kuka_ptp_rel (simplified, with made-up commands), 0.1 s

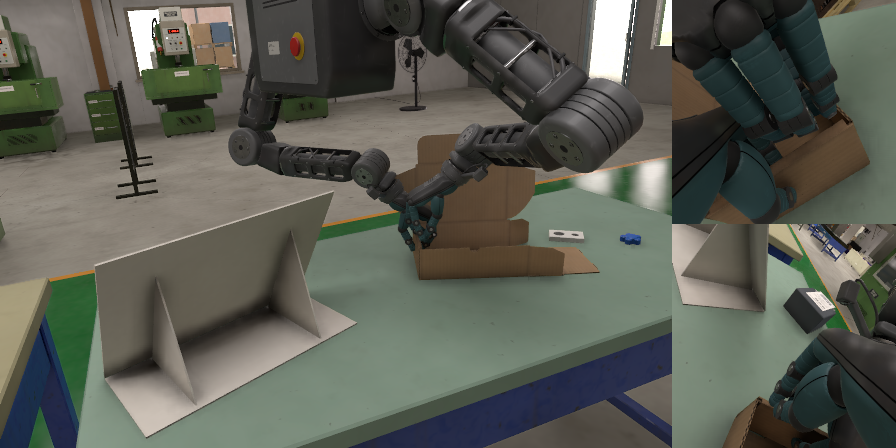R joints 19 56 -72 127 73 -67 -81, 153 -120 106, -1 5 -100, -77 64 4, 0, tips 14 44 123, 22 51 126, 4 50 125, -13 51 122. L joints -19 19 -61 115 -27 -56 34, 186 -63 47, 0 -2 -100, -82 58 -1, 3, tips 13 -34 121, 17 -52 124, 3 -52 124, -12 -53 121. Torso joints 507. Base. Camera -525 -903 521, 47 81 -35, 85 -52 -7

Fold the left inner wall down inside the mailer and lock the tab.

R: PTP_REL {A1 0.05, A2 -0.10, A3 -0.10, A4 -0.03, A5 0.06, A6 -0.20, A7 -0.58}
L: GRIP(0.0)
